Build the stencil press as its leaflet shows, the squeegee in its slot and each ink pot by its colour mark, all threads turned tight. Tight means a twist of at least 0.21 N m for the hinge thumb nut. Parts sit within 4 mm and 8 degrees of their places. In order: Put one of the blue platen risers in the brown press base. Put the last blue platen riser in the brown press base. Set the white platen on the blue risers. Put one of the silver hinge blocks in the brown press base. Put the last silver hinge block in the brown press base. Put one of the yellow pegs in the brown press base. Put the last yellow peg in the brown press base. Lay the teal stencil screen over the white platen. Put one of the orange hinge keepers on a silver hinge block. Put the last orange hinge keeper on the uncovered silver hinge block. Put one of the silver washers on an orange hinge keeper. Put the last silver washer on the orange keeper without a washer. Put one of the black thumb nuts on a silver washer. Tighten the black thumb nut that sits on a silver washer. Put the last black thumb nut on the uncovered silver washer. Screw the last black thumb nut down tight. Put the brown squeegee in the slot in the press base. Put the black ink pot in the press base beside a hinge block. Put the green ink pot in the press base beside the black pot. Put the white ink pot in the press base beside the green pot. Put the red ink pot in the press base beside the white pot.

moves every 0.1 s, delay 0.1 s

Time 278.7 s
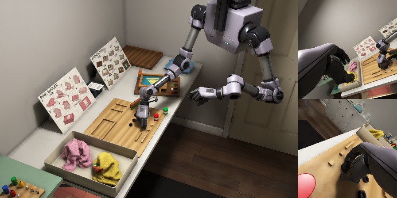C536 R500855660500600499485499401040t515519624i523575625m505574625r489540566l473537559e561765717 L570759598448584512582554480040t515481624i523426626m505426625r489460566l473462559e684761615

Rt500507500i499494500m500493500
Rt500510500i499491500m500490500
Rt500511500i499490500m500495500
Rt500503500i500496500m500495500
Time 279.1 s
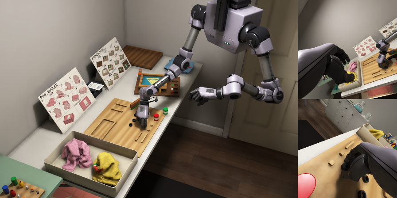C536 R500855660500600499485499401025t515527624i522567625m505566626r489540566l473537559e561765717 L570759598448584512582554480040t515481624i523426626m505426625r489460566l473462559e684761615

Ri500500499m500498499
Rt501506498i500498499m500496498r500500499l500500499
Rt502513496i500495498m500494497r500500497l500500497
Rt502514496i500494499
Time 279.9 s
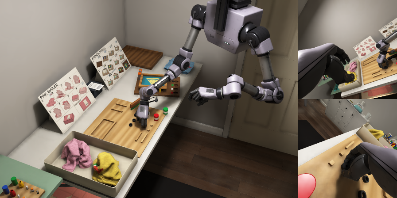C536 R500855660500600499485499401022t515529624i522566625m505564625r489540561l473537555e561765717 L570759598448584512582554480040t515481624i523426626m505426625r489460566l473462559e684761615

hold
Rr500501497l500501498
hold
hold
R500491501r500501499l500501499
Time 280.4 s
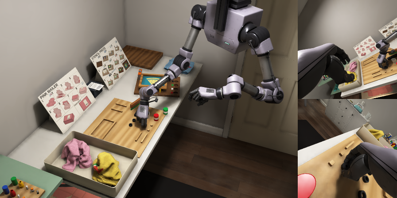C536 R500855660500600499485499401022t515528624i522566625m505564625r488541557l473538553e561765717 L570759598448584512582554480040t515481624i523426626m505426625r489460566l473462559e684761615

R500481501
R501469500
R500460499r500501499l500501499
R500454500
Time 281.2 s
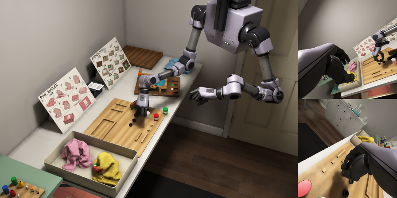C536 R500830661499600499485499401022t515528624i522566625m505564625r488543556l472540551e571769723 L570759598448584512582554480040t515481624i523426626m505426625r489460566l473462559e684760615

hold
hold
hold
B499499500
B495493500
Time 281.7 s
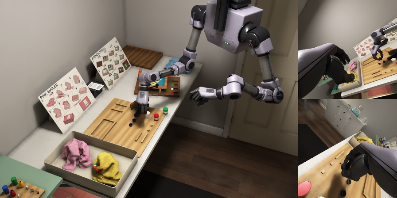C536 R500826661500600499485499401022t515528624i522566625m505564625r488543556l472540551e571769723 L570759598448584512582554480040t515481624i523426626m505426625r489460566l473462559e684761615

B489483500
B481470500
B474459500
B469452500
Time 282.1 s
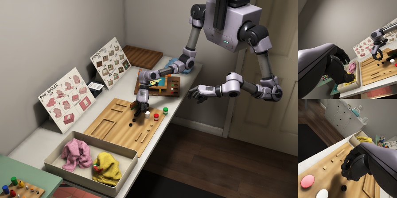C536 R500826665500600499485499401022t515528624i522566625m505564625r488543556l472540551e571769730 L569759603448584512582554480040t515481624i523426626m505426625r489460566l473462559e683760622

B466448500
B465446500
B467449500
B471456500
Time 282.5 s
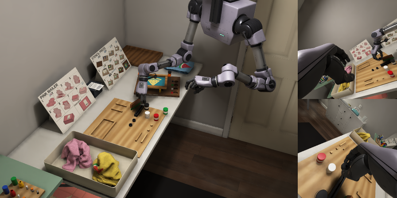C536 R498826693500600500485499401022t515528624i522566625m505564625r488543556l472540551e569769755 L568759630448584512582554480040t515481624i523426626m505426625r489460566l473462559e682760647

Rt500512497i500493498m500494498 B477465500
B485476500
B493489500
hold
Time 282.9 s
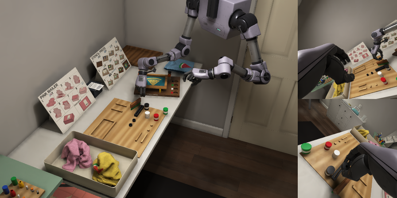C536 R497826712500600499485499401022t514528624i522566625m505564625r488543556l472540551e568769774 L566760649448584512582554480040t515481624i523426626m505426625r489460566l473462559e680761666

hold
hold
hold
hold
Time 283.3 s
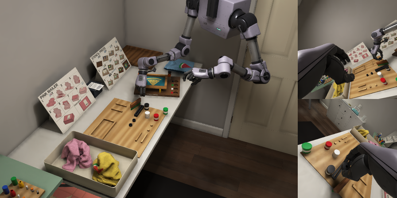C536 R497826712500600499485499401022t514528624i522566625m505564625r488543556l472540551e568769774 L566759649448584512582554480040t515481624i523426626m505426625r489460566l473462559e680761666

R499500513500497500500
R498501527500494500500
R497502544500490500500
R497502554500487500500
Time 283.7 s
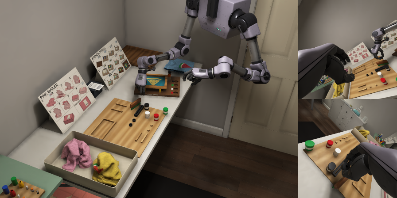C536 R496826715500600499488499401022t514528624i522566625m505564625r488543556l472540551e567770779 L566759649448584512582554480040t515481624i523426626m505426625r489460566l473462559e680760666

R495502562500486500500
R495502565500485499500
R495503567500484499500
R495502568500484500500t502513497
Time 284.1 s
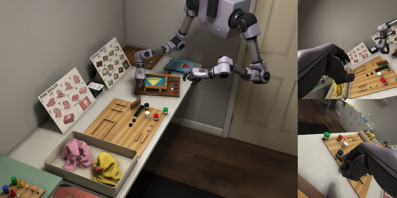C536 R494827741500600500508500400022t514528624i522566625m505564625r488543556l472540551e560768801 L566759649448584513582554480040t515481624i523426626m505426625r489460566l473462559e680760666

R495502568500485499500
R495502568500485499500
R494502567500484500500
R495503568500484500500
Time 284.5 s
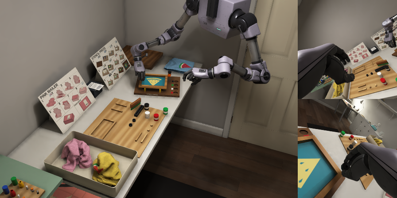C536 R492828769500600499530499405022t514528624i522566625m505564625r488543556l472540551e553759822 L566759649448584513582554480040t515481624i523426626m505426625r489460566l473462559e680760666

R495503567500485499500
R495502567500485499500
R495501562501485500500
R496502554501487500500
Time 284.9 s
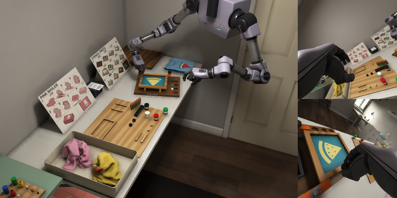C536 R490829797500600499551499414022t514528624i522566625m505564625r488543556l472540551e546749833 L566759649448584512582554480040t515481624i523426626m505426625r489460566l473462559e680760666

R497507542501490500500
R498510527
R500508512501498500500
R500503504501499500500
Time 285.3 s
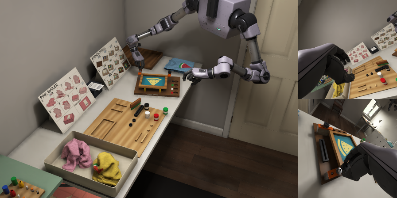C536 R488831815500600499562499422022t514528624i522566625m505564625r488543556l472540551e541746833 L566759649448584512582554480040t515481624i523426626m505426625r489460566l473462559e680761666

hold
hold
hold
Rt503513497
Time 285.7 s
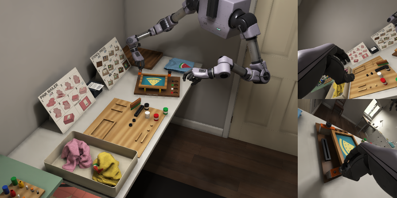C536 R488832816500600500563500422022t514528624i522566625m505564625r488543556l472540551e540746832 L566759649448584512582554480040t515481624i523426626m505426625r489460566l473462559e680761666

R500500499
R500500498
hold
hold
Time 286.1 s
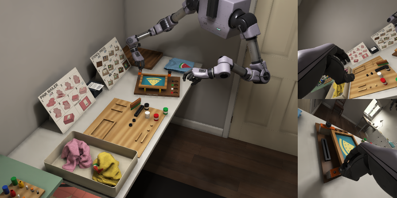C536 R488832816500600500563500422022t516528624i522566625m505564625r488543556l472540551e540746832 L566759649448584512582554480040t515481624i523426626m505426625r489460566l473462559e680761666

hold
R500501500500500499500
R499502500
R499503499500500499500
R499505499500500499500
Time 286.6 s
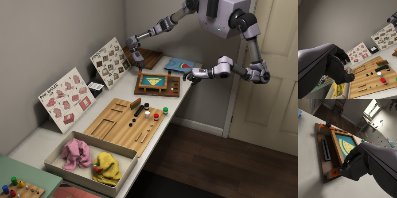C536 R488832815501600500563499422022t516528624i522566625m505564625r488543556l472540551e540746831 L566759649448584512582554480040t515481624i523426626m505426625r489460566l473462559e680761666

R500506500
R500506500t500513496
R500506500
R500506499
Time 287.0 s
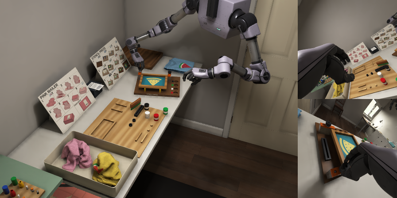C536 R488835815502600500563499422022t515528624i522566625m505564625r488543556l472540551e538747828 L566759649448584512582554480040t515481624i523426626m505426625r489460566l473462559e680761666

R500506499
hold
R500500500
R500500499
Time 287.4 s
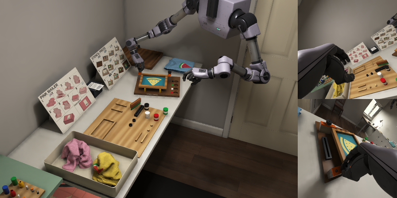C536 R488836815502600500563499422021t515528624i522565625m505564625r488543556l472540551e537748825 L566759649448584512582554480040t515481624i523426626m505426625r489460566l473462559e680761666

hold
hold
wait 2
R500500499500504500500
R500501499500524500500
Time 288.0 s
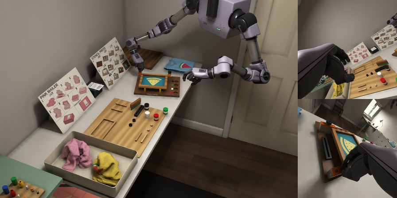C536 R488836815502600500563499422021t515528624i522565625m505564625r488543556l472540551e537748825 L566759649448584512582554480040t515481624i523426626m505426625r489460566l473462559e680761666

R500501499500547500500
R501501500500559500500t502513497m500497499
R501500500499560501500
R502500499499553501500
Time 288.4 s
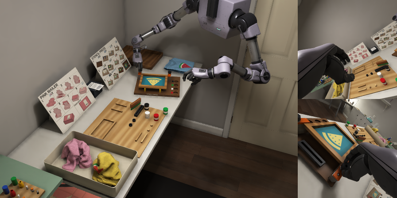C536 R488836815502600500504500400021t514528624i522565625m505563625r488543556l472540551e547744841 L566759649448584513582554480040t515481624i523426626m505426625r489460566l473462559e680760666

R502501499499545501500
R501501499499540500500
R501501499499535501500
R501501499500533501500
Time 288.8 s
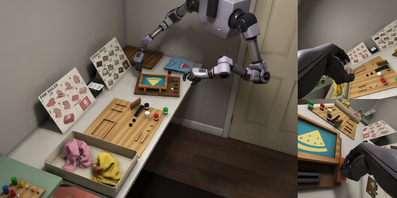C536 R488836815502600499444500417021t514528624i522565625m505564625r488543556l472540551e558737853 L566759649448584512582554480040t515481624i523426626m505426625r489460566l473462559e680760666

R501501499500531501500
R501501499500529501500
R501501498500530501500
R501501498500532501500
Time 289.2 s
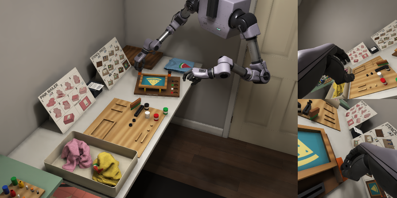C536 R488836815501600499415500448021t514528624i522566625m505564625r488543556l472540551e570742853 L566759649448584512582554480040t515481624i523426626m505426625r489460566l473462559e680761666

R501501498500533501500
R500501498500535501500
R500501498500544501500
R500501498501554501500
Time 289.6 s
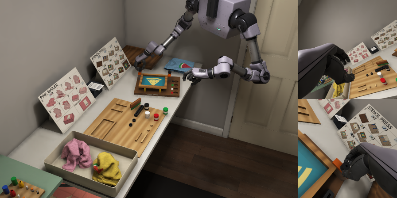C536 R488836815500600498400500494021t514529624i522566625m505564625r488543556l472540551e578749848 L566759649448584512582554480040t515481624i523426626m505426625r489460566l473462559e680761666

R500501498501560501500t504513497i499493498m500495499
R500501498501563501500
R499501498501562500500
R499501498501561500500
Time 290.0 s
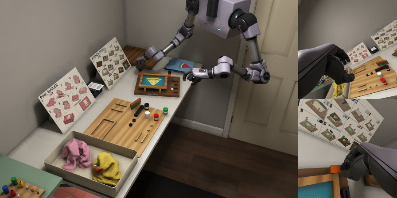C536 R489837815498600499429499570021t514529624i522566625m505564626r488543556l472540551e580761832 L566759649448584512582554480040t515481624i523426626m505426625r489460566l473462559e680761667

R499501498501563499500
R499501498501562499500
R499500499501562499500
R499500499500562499500
